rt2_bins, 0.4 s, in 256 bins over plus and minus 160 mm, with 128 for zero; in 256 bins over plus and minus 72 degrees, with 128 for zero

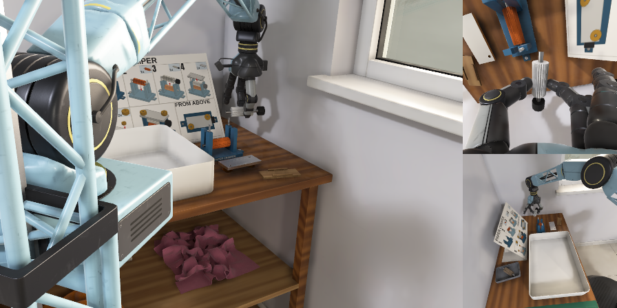R 961 33 129, 0 0 -100, 80 60 0, 24, tips 0 -25 175, 30 105 172, 0 22 177, -30 107 171. Camera -387 -409 522, 88 31 -36, 35 -94 4

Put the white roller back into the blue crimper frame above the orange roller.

0 78 145 151 128 128 139 240 128 128 128 128 124 130 128 128 128 128 122 131
